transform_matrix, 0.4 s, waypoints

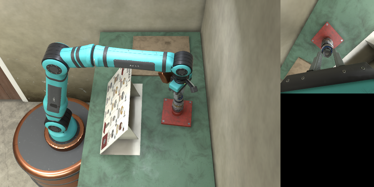R 758 -76 180, 0 0 -100, -62 -79 -1, 35. Base. Camera 653 -892 1399, -5 55 -83, 100 4 -4
matrix: 0.788 -0.615 0.004 0.758 -0.615 -0.788 0.004 -0.076 0.000 -0.006 -1.000 0.180; gripper: 0.035
base: 0.000 0.000 0.000

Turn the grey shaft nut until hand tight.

matrix: 0.806 -0.593 -0.003 0.758 -0.593 -0.806 -0.002 -0.077 -0.001 0.003 -1.000 0.181; gripper: 0.000
